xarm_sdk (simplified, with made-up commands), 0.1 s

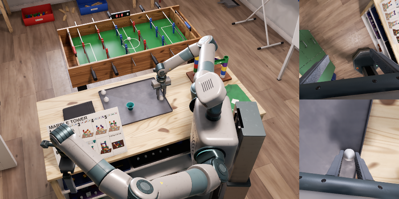R 282 -641 29, 0 0 -100, -93 -37 0, 34. L 629 271 500, 0 0 -100, 0 -100 0, 128. Base. Camera 295 916 1610, 3 -70 -72, -100 -3 -2
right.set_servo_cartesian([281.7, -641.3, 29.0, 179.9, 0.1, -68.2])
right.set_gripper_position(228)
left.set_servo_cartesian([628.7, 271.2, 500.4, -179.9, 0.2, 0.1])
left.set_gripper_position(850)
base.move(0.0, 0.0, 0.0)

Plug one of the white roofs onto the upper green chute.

right.set_servo_cartesian([271.7, -647.0, 63.6, 180.0, 0.1, -68.2])
right.set_gripper_position(164)
left.set_servo_cartesian([628.5, 271.4, 500.5, -180.0, 0.1, 0.1])
base.move(-0.1, 0.0, 0.0)
